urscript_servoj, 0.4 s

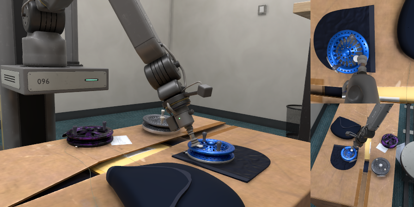R joints 3 63 22 96 -122 15 -73, 625 146 448, 50 13 -86, 25 -97 0, 40. Torso joints 194. Camera 990 -326 644, -73 67 -16, 67 74 3
servoj([0.0555, 1.0924, 0.3862, 1.6748, -2.1265, 0.2686, -1.2771])
rq_move(0)
set_torso([0.194])

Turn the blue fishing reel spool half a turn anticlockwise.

servoj([-0.0947, 1.1179, 0.1848, 1.5123, -1.8623, 0.1202, -1.4149])
